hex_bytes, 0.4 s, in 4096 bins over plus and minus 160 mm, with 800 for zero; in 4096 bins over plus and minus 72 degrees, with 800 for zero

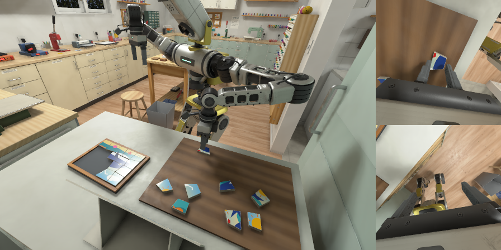R -246 214 928, 0 100 0, -61 0 79, 110. L 87 456 551, 0 100 0, 33 0 94, 35. Base. Camera 510, 2 55 83, 100 -4 0

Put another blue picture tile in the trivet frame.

8008008008008008000007F280880680180081DAD9800800800
